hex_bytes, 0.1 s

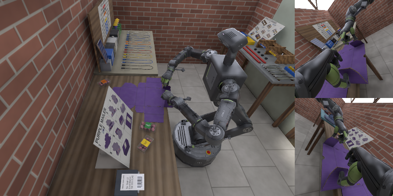R 194 845 1050, -20 91 -37, -39 -42 -82, 28, tips 16 17 107, 16 77 108, 6 43 75, -9 41 66, -21 39 59. L 185 846 891, -15 91 39, 33 41 -85, 28, tips 16 -17 106, 16 -77 107, 6 -44 74, -10 -40 66, -21 -39 60. Base. Camera 905, 3 68 73, 100 -4 0

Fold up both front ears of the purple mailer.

81881485A74C7D885EB4E8008008008008008008008008008008008008008008008167E385A8BF7D77A9B32800800800800800800800800800800800800800800800800800800
